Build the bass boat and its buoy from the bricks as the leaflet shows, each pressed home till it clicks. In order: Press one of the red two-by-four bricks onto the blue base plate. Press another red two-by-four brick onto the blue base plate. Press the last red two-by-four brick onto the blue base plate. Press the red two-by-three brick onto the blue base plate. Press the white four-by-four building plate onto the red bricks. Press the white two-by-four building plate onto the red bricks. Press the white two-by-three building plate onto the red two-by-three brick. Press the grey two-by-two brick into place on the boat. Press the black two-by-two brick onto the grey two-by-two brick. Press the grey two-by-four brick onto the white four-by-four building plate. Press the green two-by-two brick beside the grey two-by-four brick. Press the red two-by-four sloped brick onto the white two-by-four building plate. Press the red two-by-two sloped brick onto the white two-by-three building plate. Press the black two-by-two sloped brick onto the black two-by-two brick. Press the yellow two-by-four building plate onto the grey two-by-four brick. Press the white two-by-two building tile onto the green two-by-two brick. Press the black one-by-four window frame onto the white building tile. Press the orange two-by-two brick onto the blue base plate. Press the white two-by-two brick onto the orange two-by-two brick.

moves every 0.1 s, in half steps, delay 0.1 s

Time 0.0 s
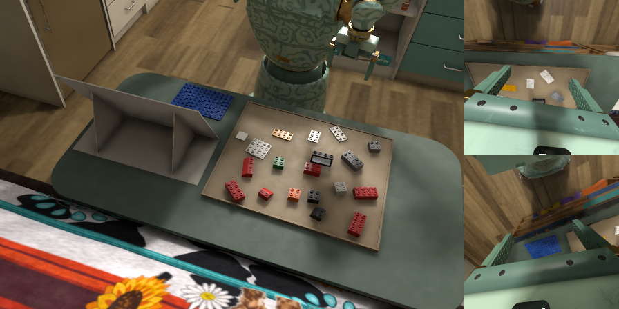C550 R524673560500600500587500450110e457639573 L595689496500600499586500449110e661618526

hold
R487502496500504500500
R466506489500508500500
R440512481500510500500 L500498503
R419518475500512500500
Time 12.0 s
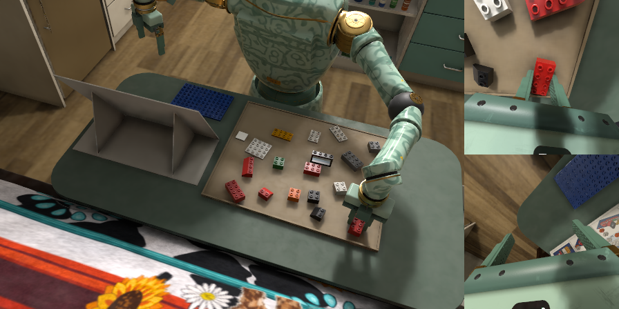C550 R442694533500600500564500423110e422660599 L593729387500600500586500448030e627682450

L474426550500526500500
L463442573501530499500
L456464586503530500500
L451484594503530500500
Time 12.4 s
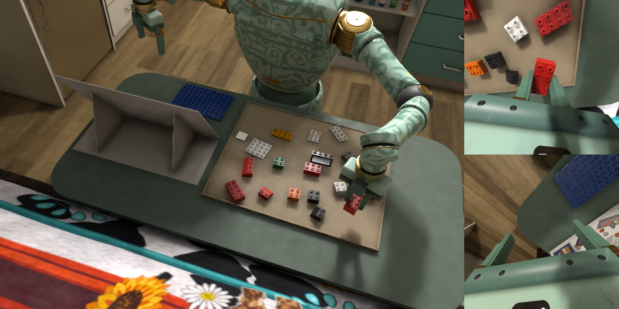C550 R442694534500600500564500423110e422660599 L586715399500600498574499432030e633678452

L451496597503528500500
L449500599504528501500
L451500597504530501500
L451500597503530500500
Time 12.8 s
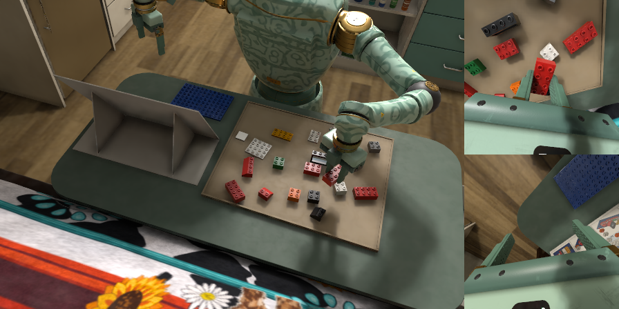C550 R442694533500600500564500423110e422660599 L575714419500600499557499418030e636677454

L449500599503530500500
L449500596503528500500
L449500596503528500500
L448500597503530500500
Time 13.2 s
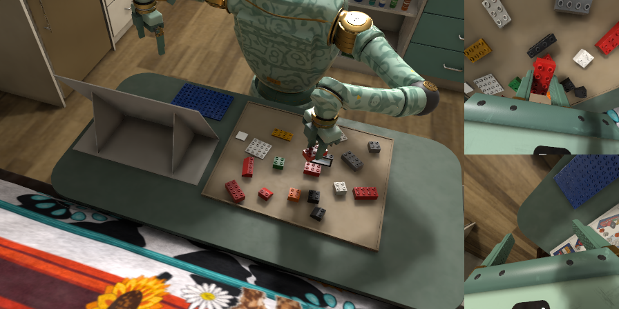C550 R442694534500600500564500423110e422660599 L564714439500600499538499408030e632676452

L449500599503530500500
L451498597501530501500
L449498596501530501500e432502481
L449500596501530501500e422502483
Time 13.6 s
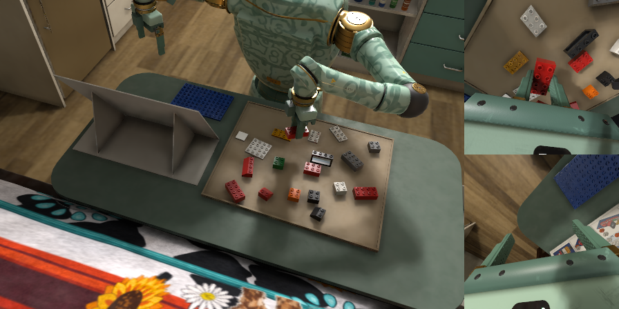C550 R442694534500600500564500423110e422660599 L553714460500600499517499401030e620675448

L449500596501528499500e412498485
L449498596500528500500
L449500596501530501500
L451504594501530501500
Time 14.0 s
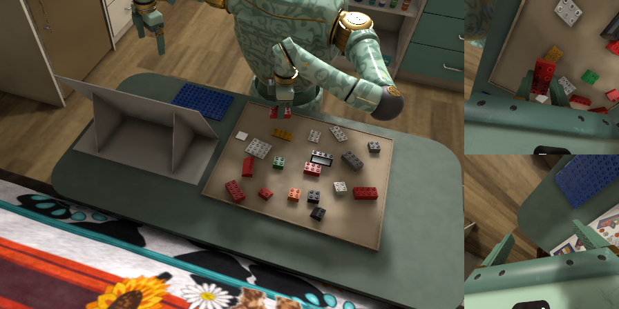C550 R442694534500600500564500423110e422660599 L542714480500600499495499400030e600674446

L452508593503528500500
L454520589501528501500e398520519
L459534580501530501500e409540526
L471542553501526501500e441550521
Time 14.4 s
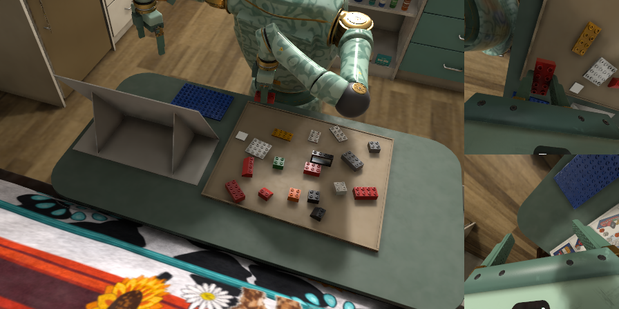C550 R442694534500600500564500423110e422660599 L531717499500600499474499403030e578677449

L485540527501520501500
L495526511501512501500
hold
hold
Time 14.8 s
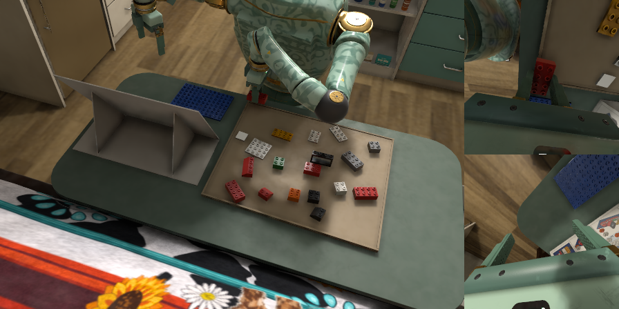C550 R442694533500600500564500423110e422660599 L528724504500600500462500407030e575683451

hold
L501500501 B500499500
B502492500
B505478500
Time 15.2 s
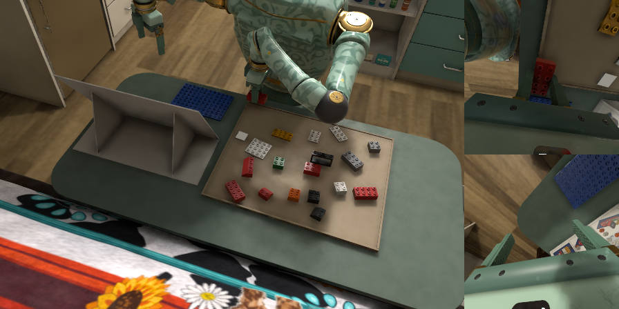C550 R441694534500600500564500423110e420660599 L528724505499600500462500407030e574683452

B507463500
B509453500
B511447500
B511447500
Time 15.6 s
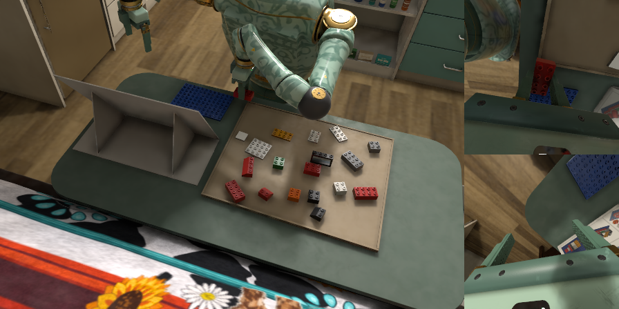C550 R425694539500600500564500423110e402660606 L512724510500600500462500407030e555683458

B510453500
B508463500
B505477500
hold
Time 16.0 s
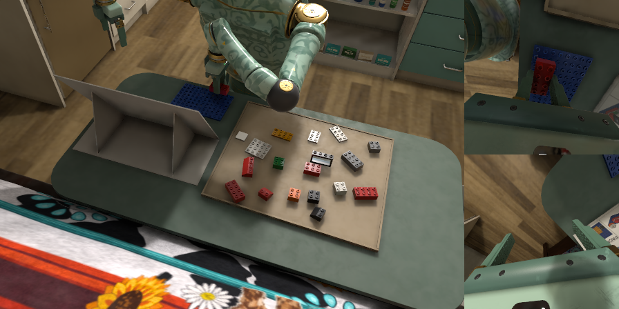C550 R407694545500600500564500423110e387660611 L494724516500600500462500407030e540683463

hold
hold
hold
hold
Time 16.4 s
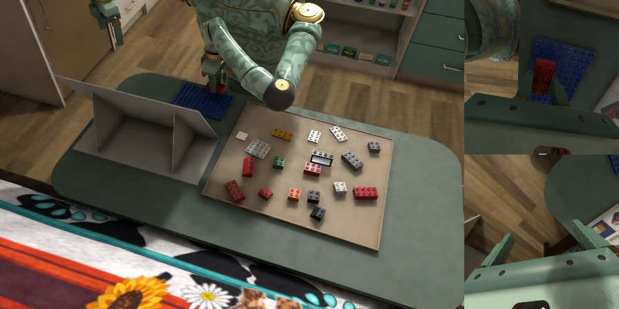C550 R406694545500600500564500423110e386660611 L493724516500600500462500407030e539683463

hold
L499510499
L497520497501500501500
L496524496
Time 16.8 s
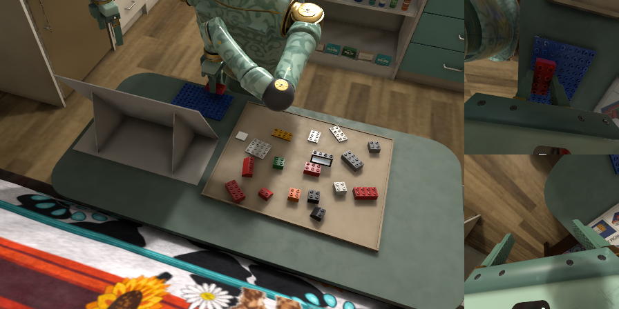C550 R406694545500600500564500423110e386660611 L493726516500600500462500407030e540686463

L496524496501498501500
L496518499
L499512501
L501508501
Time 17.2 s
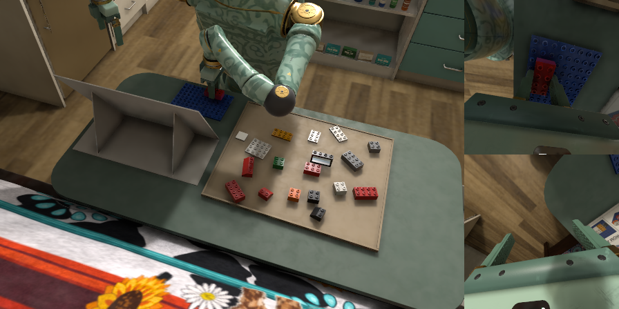C550 R406694545500600500564500423110e386660611 L492730515499600501463501407030e541690464

L500506500
L500504500
hold
hold
L500500500
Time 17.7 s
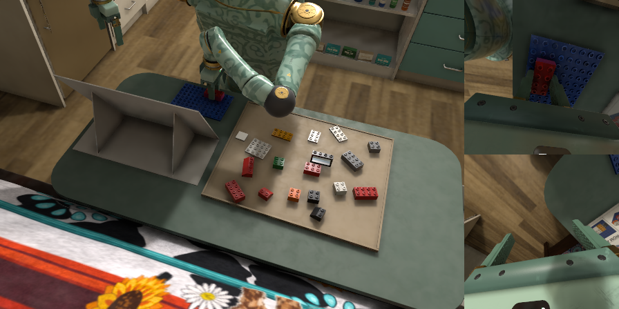C550 R406694545500600500564500423110e386660611 L492731515499600501463500407030e541691464

L499498499
L499500499
L500502500
L501502501
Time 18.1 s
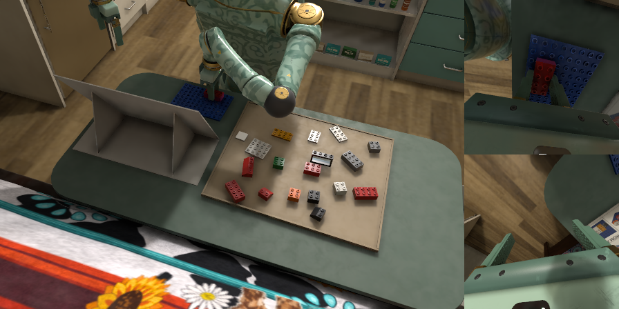C550 R406694545500600500564500423110e386660611 L491731515499600501463501407030e541691464

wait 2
L501510501
L501518501501500499500e504524504
L501522501e506528506
L501524501
L501522501
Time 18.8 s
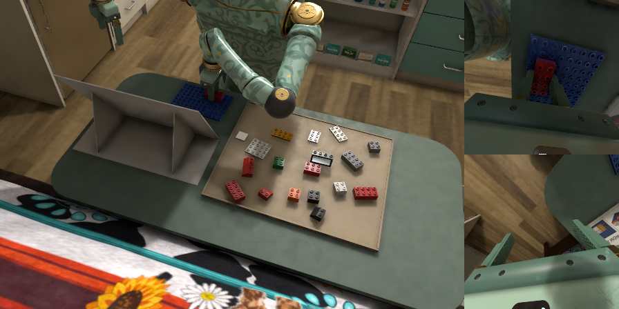C550 R406694546500600500564500423110e386660611 L491732515499600502463501407030e542692464

L501520501
L503512500
L503502500
L501500501
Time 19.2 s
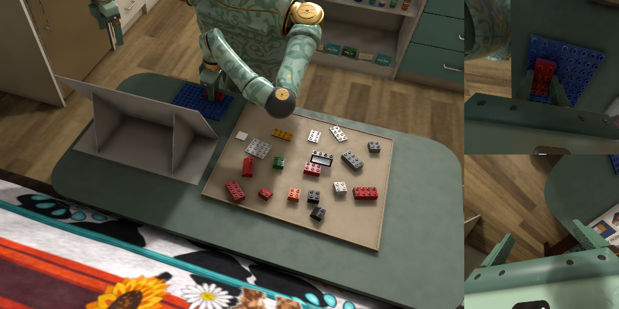C550 R406694546500600500564500423110e386660611 L491732515499600501463501407030e542692464

hold
hold
hold
L501500501501500499512
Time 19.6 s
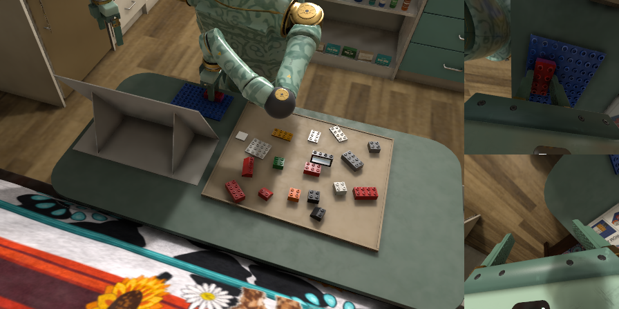C550 R406694545500600500564500423110e386660611 L491732515499600501463501407030e542692464

hold
L503496500500500500500
L506474497
L511450491500504500538
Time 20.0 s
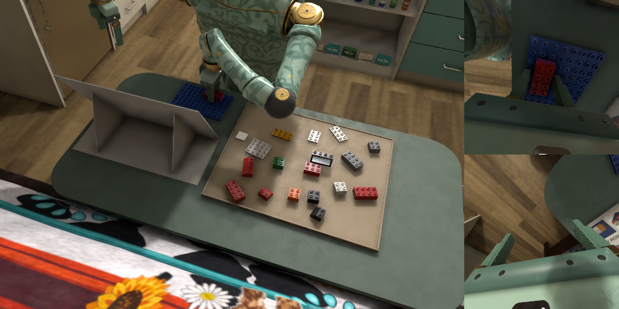C550 R406694545500600500564500423110e386660611 L492730515499600502463501407042e542690463

L532444470499512499500e536458480
L557452447499518499500e575474475
L572468434501522499500e603490477
L578482431501524499500e617500485
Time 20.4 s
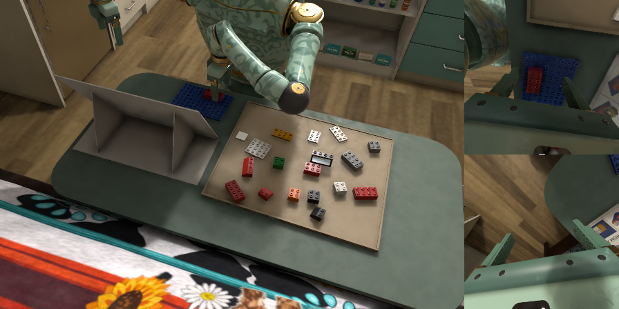C550 R406694545500600500564500423110e386660611 L503720505499600502452501412080e556684459

L579492429499522499500e622508498
L579496426499522499500e626502508
L579498426499522499500e623496516
L579498426499524499500
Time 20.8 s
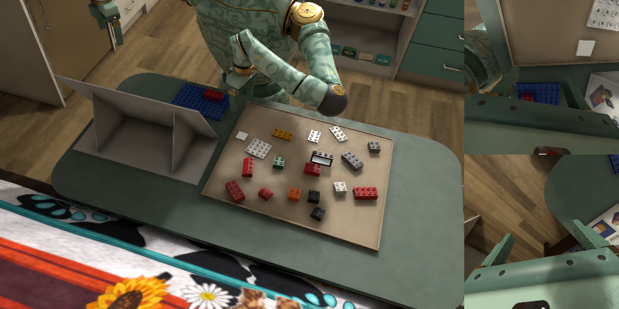C550 R406694545500600500564500423110e386660611 L520719489499600501438501422080e583684460

L579496426500524500500
L579496426500522500500
L581498428500522497500
L579498426499522499500
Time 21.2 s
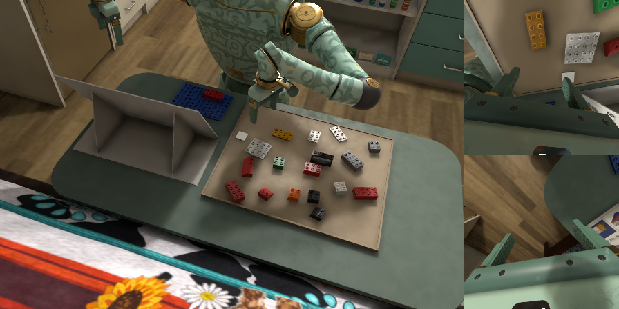C550 R406694545500600500564500423110e386660611 L537718473499600502425501434080e606684469

L579498426499522499500e570496548
L581496425499522499500e563494547
L581498425499522499500
L581498425499522499500
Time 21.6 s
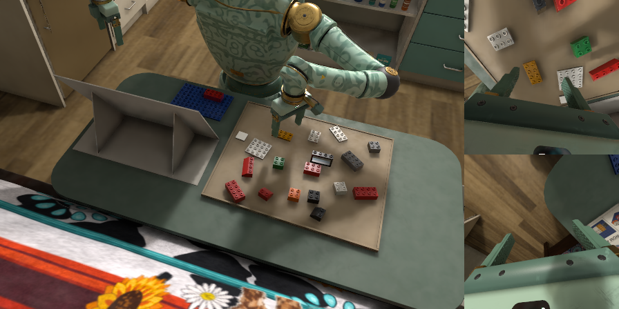C550 R406694545500600500564500423110e386660611 L554717457500600502415500447080e620682479

L581498425499524499500
L579496426497524500500
L581496425497522500500
L581498425499522499500
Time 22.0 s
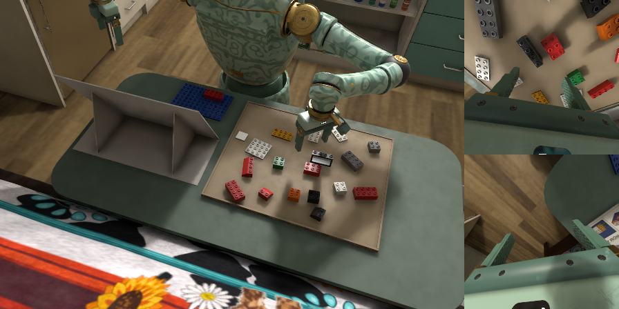C550 R406694545500600500564500423110e386660611 L571716441499600501407500463080e626678485

L582498424499522499500
L582498424499522499500
L581498422499522499500
L579502424499524499500
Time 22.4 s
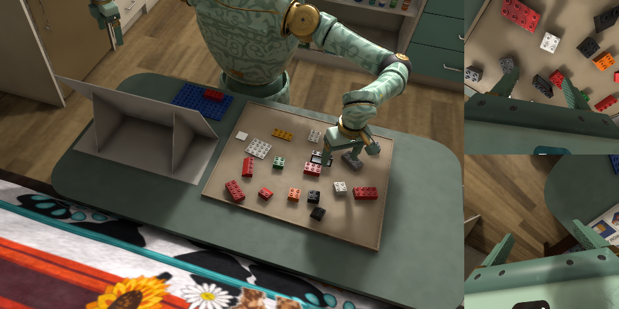C550 R406694545500600500564500423110e386660611 L588716425499600502402500479080e625679484

L575512428496524499500
L568524435496522499500
L549536455499518499500
L528540477500516497500
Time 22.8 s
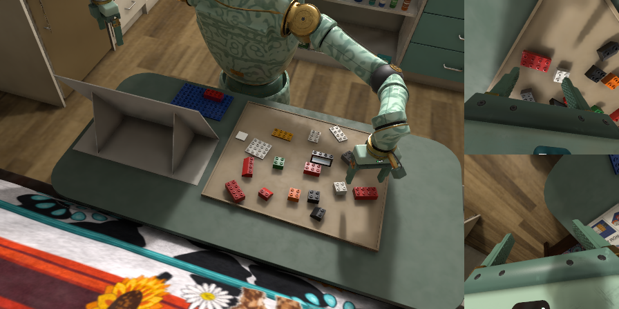C550 R406694545500600500564500423110e386660611 L602721413498600501400498494080e620685479

L514526491
L504510499497504497500
hold
hold
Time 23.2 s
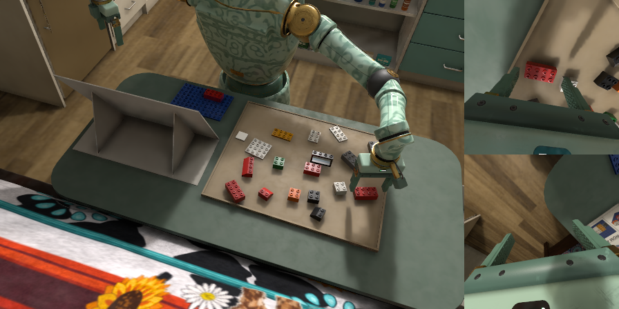C550 R406694545500600500564500423110e386660611 L604724411500600500400500499080e619687480

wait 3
L500498500
hold
hold
L500498503
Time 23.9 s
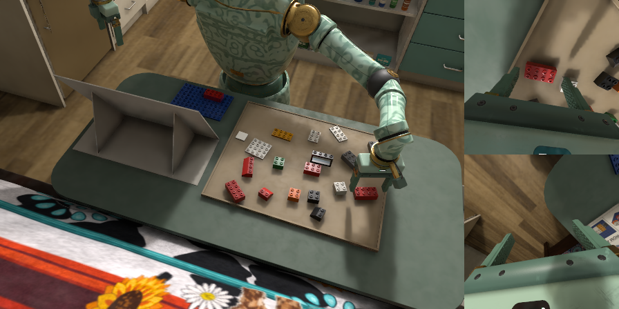C550 R406694545500600500564500423110e386660611 L604724411500600500400500499080e619687479

hold
L501504504
L503514506
L504524507
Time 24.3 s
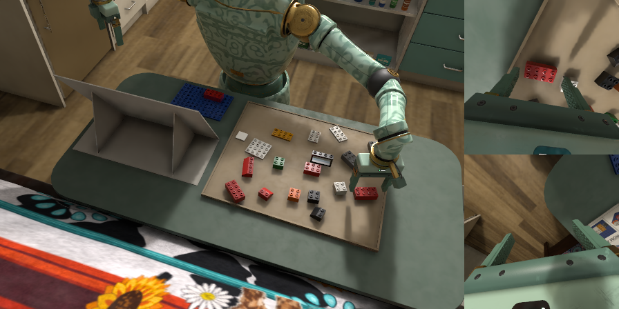C550 R406694545500600500564500423110e386660611 L604726412500600500400500499080e620687480

L503530506
L501526504
L500518503
L501510501
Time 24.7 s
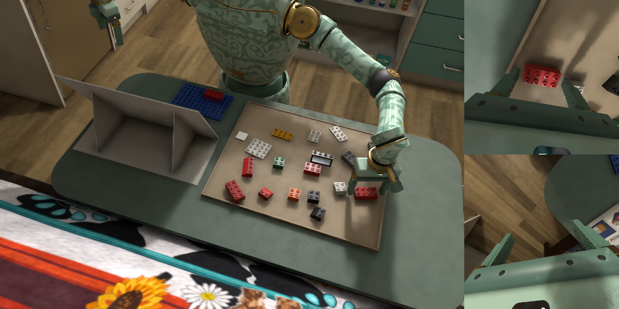C550 R406694545500600500564500423110e386660611 L604731413500600500400500499080e621689482

hold
hold
L501500501500500500460
L501500501500500500460
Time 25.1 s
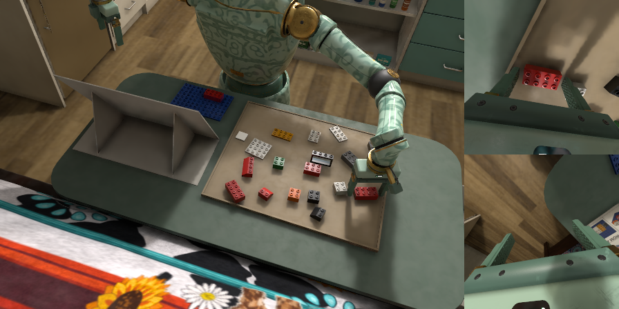C550 R406694545500600500564500423110e386660611 L604732413500600500400500499069e621689482

L500498500500500500460
L499498501500500500490
L499498501500500500490
L501498501500500500490
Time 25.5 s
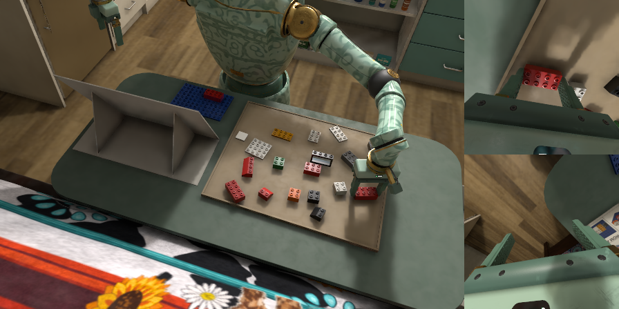C550 R406694545500600500564500423110e386660611 L604732413500600500400500499062e621689482

hold
hold
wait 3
L499472501
L494444506
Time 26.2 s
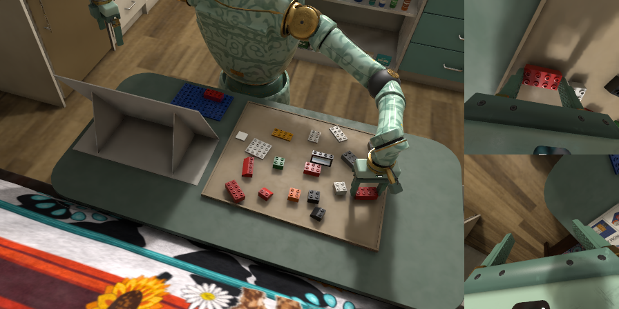C550 R406694545500600500564500423110e386660611 L604730413500600500400500499062e621688481

L479428522500504500500
L458430538501506501500
L440446553501508501500
L426470565501508501500
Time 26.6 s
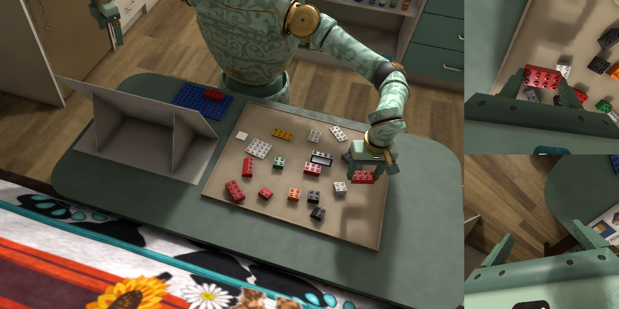C550 R406694545500600500564500423110e386660611 L595716420500600499400500503062e624681483

L421490571501508501500
L418500574504508501500
L416502572504508501500
L416502572501508501500
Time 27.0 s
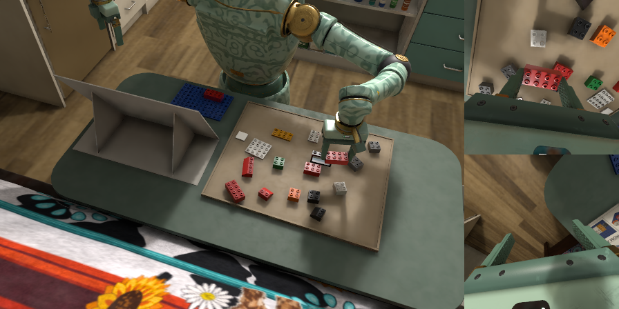C550 R406694545500600500564500423110e386660611 L578714434501600500400501509062e626679485

L416504572501508501500
L416504572501508501500
L418504571501506501500
L418502571501506501500
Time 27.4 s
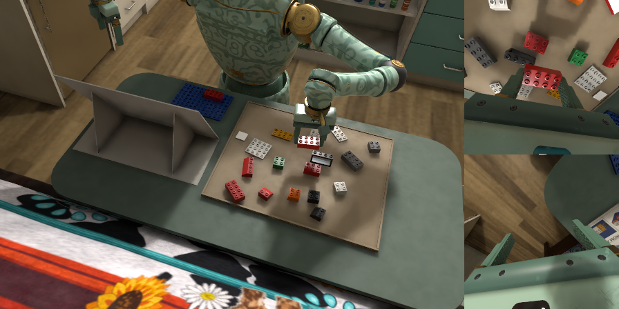C550 R406694545500600500564500423110e386660611 L560715449501600500401501514062e621682480

L416502569501508501500
L416502569501508501500e448504459
L418502571501508501500e440496456
L416502572501508501500e431494453
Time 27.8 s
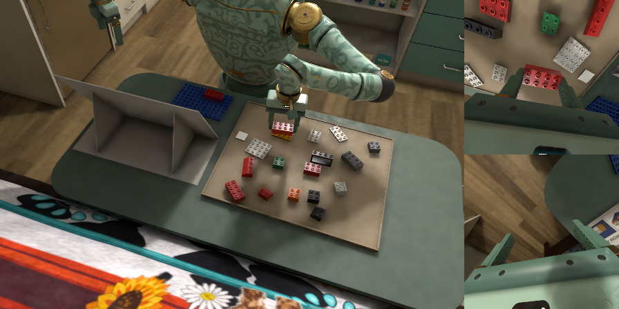C550 R406694545500600500564500423110e386660611 L542716464500600500402500520062e610684471

L418502571501508501500e421492455
L419502569501508501500
L418502571500508500500
L416504569500508500500
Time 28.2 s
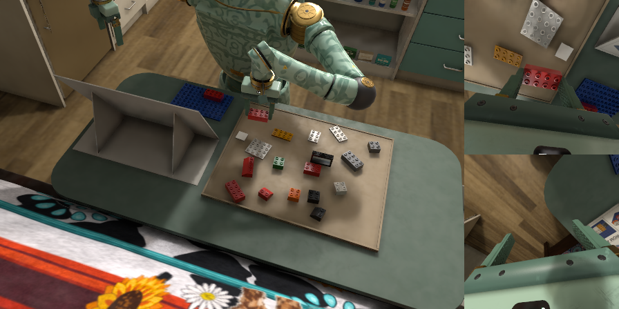C550 R406694545500600500564500423110e386660611 L524717479501600500403501525062e591682462

L416502569500508503500
L418502571500508503500
L418502571501508501500e380502492
L416506569501508501500e380506504
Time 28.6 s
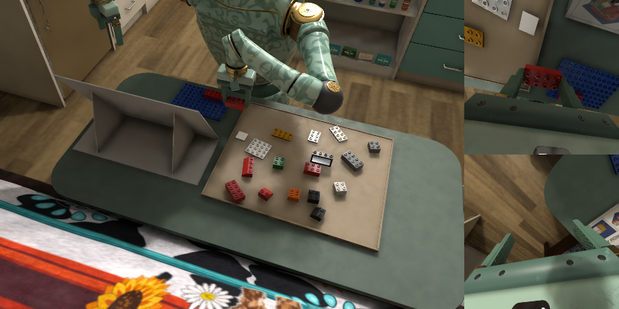C550 R406694545500600500564500423110e386660611 L506718493501600500405501531062e566681458

L418512568500508503500e384510513
L425516564500508503500e399514522
L446524548501506501500e430524521
L467528532501504501500e459530516
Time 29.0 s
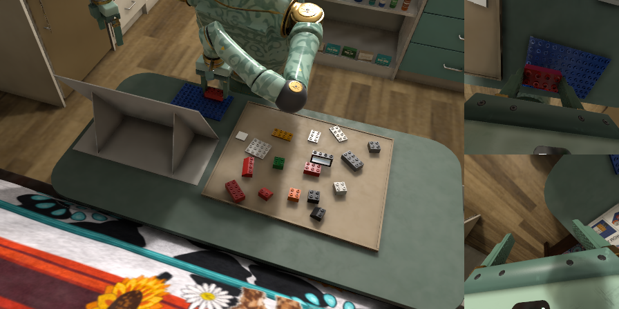C550 R406694545500600500564500423110e386660611 L491721506501600500407501536062e545684461

L485518516
L494504506500502503500
hold
L500500500
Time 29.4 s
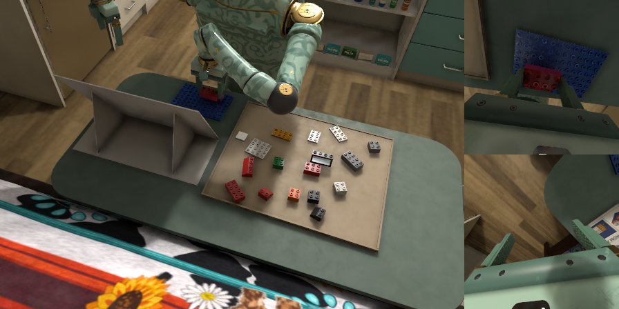C550 R406694545500600500564500423110e386660611 L489724508500600500407500538062e542686463

hold
L499504501
L499510501500500503500
L499516501
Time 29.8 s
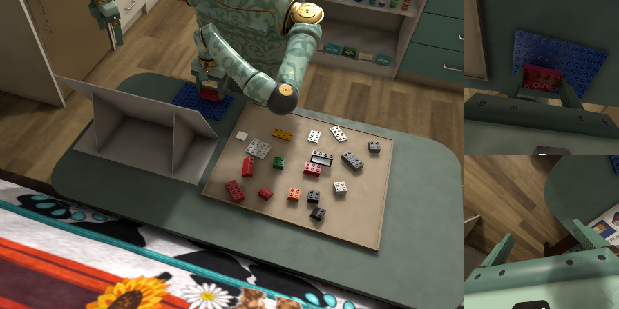C550 R406694545500600500564500423110e386660611 L489725508499600500407499537062e543688463

L500520503
L500522503
L503518503
L501516501
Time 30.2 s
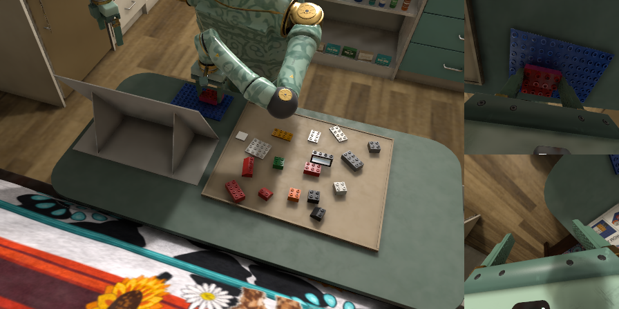C550 R406694545500600500564500423110e386660611 L489730508499600500407499537062e543692464

L501512501
L500506500
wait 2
L501498501
L501494501
